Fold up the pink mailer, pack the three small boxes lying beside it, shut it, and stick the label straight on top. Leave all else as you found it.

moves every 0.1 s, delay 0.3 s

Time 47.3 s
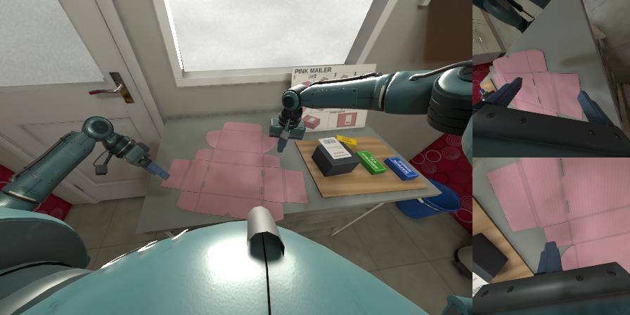C549 R542614355500600500401500514000e583528298 L436617329554583487434552554110e382580266 E507549

L545500506506516499500e518493532
L541499506507516501500e518490532
L537498505507516502500e518487531
L533498504507516503500e518484529
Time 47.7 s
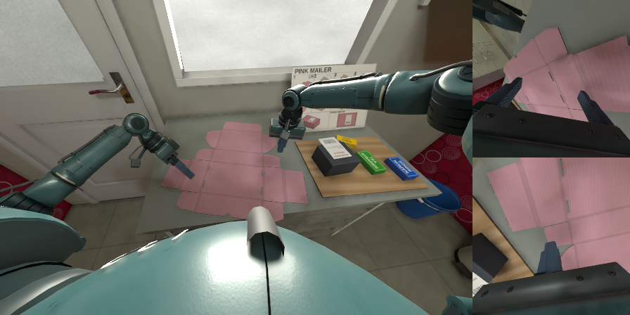C549 R542614355500600500401500514000e583528298 L458618334555581481452550572110e390581280 E507549

L528499504508516504500e518482527
L524500505508515505500e517480525
L519499505508513506500e516478523
L514499506508513507500e515476521
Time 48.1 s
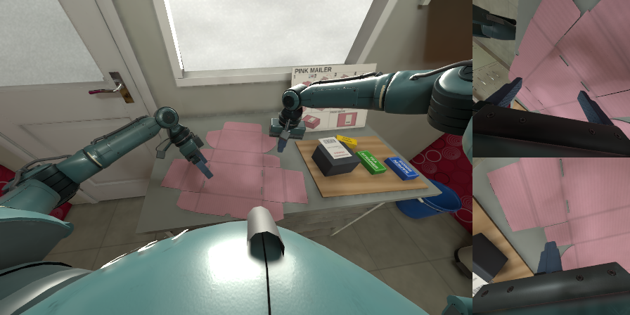C549 R542613355500600500401500514000e583528298 L475617336547585476471540587110e399575294 E507549

L510499507508512507500e515475519
L507499509508511507500e513474516
L503499510508510508500e513476514
L500499511508509508500e512477512
